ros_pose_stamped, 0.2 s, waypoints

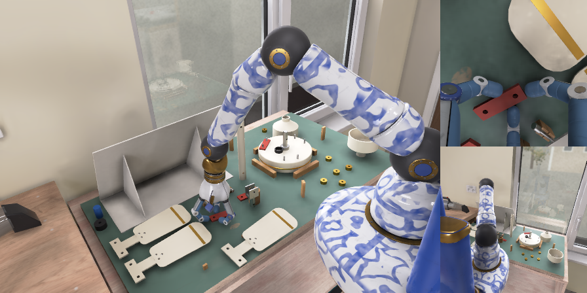R 473 245 26, 2 9 -100, 96 28 4, 34, tips 0 -25 132, 22 12 133, -22 12 133. Base. Camera -172 625 733, 72 -47 -52, -58 -81 -8
pose: {position: {x: 0.4726, y: 0.2451, z: 0.0259}, orientation: {x: -0.601, y: -0.798, z: -0.040, w: 0.018}}
gripper: {position: 0.0335}
thumb: {thumb_x: 0.0000, thumb_y: -0.0246, thumb_z: 0.1325}
index: {index_x: 0.0217, index_y: 0.0124, index_z: 0.1327}
middle: {middle_x: -0.0216, middle_y: 0.0121, middle_z: 0.1326}
base: {forward: 0.0000, left: 0.0000, turn_left: 0.000}

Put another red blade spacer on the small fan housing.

pose: {position: {x: 0.4728, y: 0.2459, z: 0.0256}, orientation: {x: -0.600, y: -0.799, z: -0.038, w: 0.018}}
gripper: {position: 0.0108}
thumb: {thumb_x: 0.0000, thumb_y: -0.0182, thumb_z: 0.1302}
index: {index_x: 0.0136, index_y: 0.0079, index_z: 0.1288}
middle: {middle_x: -0.0131, middle_y: 0.0077, middle_z: 0.1287}
base: {forward: 0.0002, left: 0.0006, turn_left: 0.000}
